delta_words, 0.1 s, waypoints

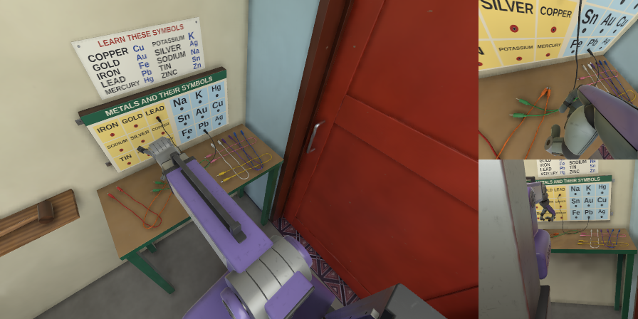R -298 721 555, -30 92 -24, 28 33 90, 10, tips 17 27 104, 18 68 105, 6 36 87, -9 31 78, -18 33 70. Base. Camera 855, 0 74 67, 100 0 0

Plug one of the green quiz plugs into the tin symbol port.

R left 24 down 40 near 13 tipaway 9 ccw 11 tipright 4 open 1t500501500i500500500m501499498r500501499l500500500 B499500500
